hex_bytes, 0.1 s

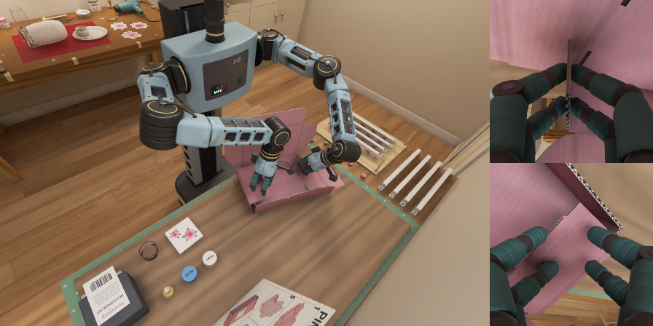R 97 676 456, -8 98 -18, -40 -20 -89, 35, tips 19 -29 130, 19 22 130, -19 21 129, -19 -20 129. L 277 727 598, -34 85 41, -77 0 -63, 0, tips 18 4 130, 19 -8 131, -19 -9 131, -19 3 129. Base. Camera 782, 5 77 64, 100 -6 0

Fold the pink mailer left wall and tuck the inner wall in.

79E81080F8707BD9F85778007D87F38008008008008008008007C57F2800800800800800800FFE800800800800800800800800800800800800800800800
